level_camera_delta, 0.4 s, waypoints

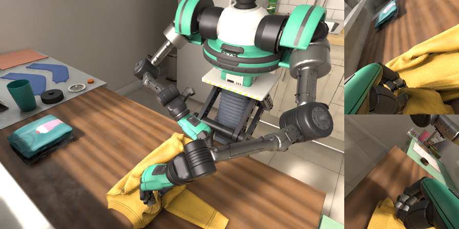R 106 536 551, 16 98 -13, 76 -21 -62, 0, tips 16 44 122, 23 57 126, 5 53 124, -12 49 122, -28 51 110. L -34 527 372, 0 100 1, 92 0 -39, 0, tips 17 -45 122, 23 -59 126, 3 -56 124, -12 -52 122, -28 -54 109. Base. Camera 563, 0 58 82, 100 0 0

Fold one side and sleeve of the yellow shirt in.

R505497496503500503500t503523488i497481492m500494497r500501500l500502500 L511493491500507500500t502479489i497517492m501506497r500499500l500500500 B500500500
